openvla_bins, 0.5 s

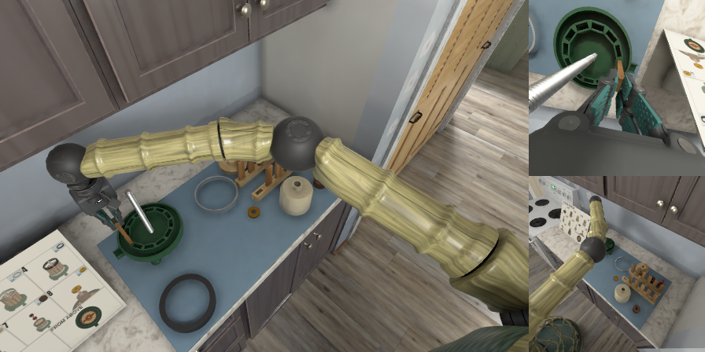R -413 116 823, -1 62 79, -73 54 -43, 9. Base. Camera 923, 0 -63 -78

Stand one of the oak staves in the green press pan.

128 135 138 128 128 128 1 128 128 128
